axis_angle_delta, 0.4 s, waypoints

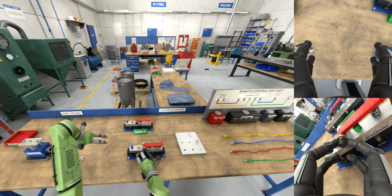R 474 2 82, 91 26 -32, -5 -71 -70, 18, tips 19 -16 147, 18 18 147, -18 16 146, -18 -15 147. L 516 313 158, 38 -9 -92, 11 -98 14, 126, tips 18 74 147, 18 -74 147, -18 -74 147, -18 74 147. Base. Camera 121 -5 733, 84 -5 -54, -6 -100 0

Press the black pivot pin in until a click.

right position: 0.0 0.0 0.0; rotation: 0.34 -0.41 0.84 0.1; gripper: 0.0; thumb: 0.0 0.4 -0.2; index: 0.0 -0.7 -0.3; middle: 0.0 -0.4 -0.2; ring: 0.0 0.6 -0.2
left position: 0.0 0.0 0.0; rotation: 0.04 -0.12 -0.99 0.8
base: 0.0 0.0 0.0
